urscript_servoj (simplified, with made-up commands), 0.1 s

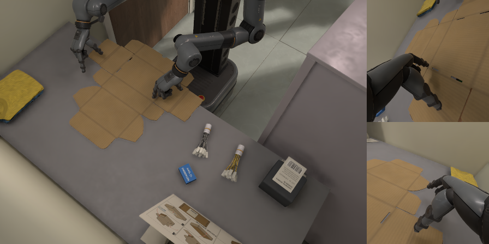R joints 5 14 -5 107 26 -67 16, 578 -204 63, 4 37 -93, 100 2 5, 71, tips 17 -13 122, 29 105 124, 6 44 75, -13 40 67. L joints -1 16 -22 117 12 -74 -5, 499 150 37, 1 10 -99, -86 51 4, 71, tips 17 13 122, 29 -104 124, 6 -44 75, -13 -40 67. Torso joints 650. Base. Camera 1023 600 1146, -37 -26 -89, -59 81 1
right: servoj([0.0836, 0.2386, -0.0894, 1.8685, 0.4585, -1.1645, 0.2838])
right: rq_move(66)
right: set_thumb([0.017, -0.013, 0.122])
right: set_index([0.029, 0.105, 0.124])
right: set_middle([0.006, 0.044, 0.075])
right: set_ring([-0.013, 0.040, 0.067])
left: servoj([-0.0237, 0.2741, -0.3862, 2.0353, 0.2137, -1.2891, -0.0880])
left: rq_move(67)
left: set_thumb([0.017, 0.013, 0.122])
left: set_index([0.029, -0.104, 0.124])
left: set_middle([0.006, -0.044, 0.075])
left: set_ring([-0.013, -0.040, 0.067])
set_torso([0.650])
set_base([0.000, 0.000, 0.0000])

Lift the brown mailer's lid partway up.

right: servoj([0.1173, 0.2154, -0.0459, 1.8088, 0.5220, -1.0425, 0.2870])
left: servoj([-0.0464, 0.2857, -0.4802, 2.0666, 0.1955, -1.2336, -0.1518])
left: rq_move(68)
left: set_index([0.029, -0.105, 0.124])
left: set_middle([0.006, -0.044, 0.074])
